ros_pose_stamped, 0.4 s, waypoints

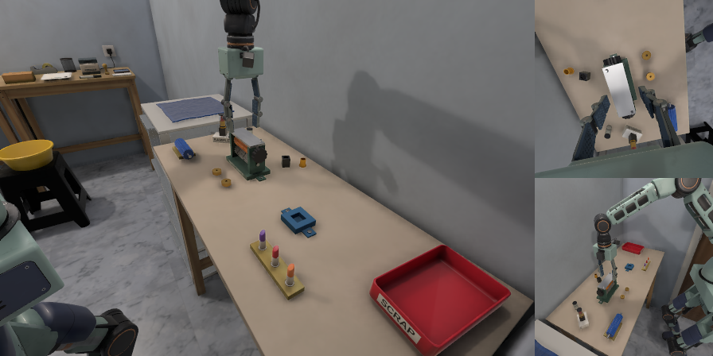R 590 13 145, 0 0 -100, -93 37 0, 66. Base. Camera 94 -440 388, 68 50 -54, 60 -80 1
pose: {position: {x: 0.5900, y: 0.0125, z: 0.1446}, orientation: {x: 0.563, y: -0.827, z: -0.003, w: 0.000}}
gripper: {position: 0.0660}
base: {forward: 0.0000, left: 0.0000, turn_left: 0.000}

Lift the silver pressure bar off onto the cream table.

pose: {position: {x: 0.5984, y: 0.0088, z: 0.1127}, orientation: {x: 0.563, y: -0.826, z: 0.001, w: -0.002}}
base: {forward: 0.0000, left: 0.0001, turn_left: 0.000}
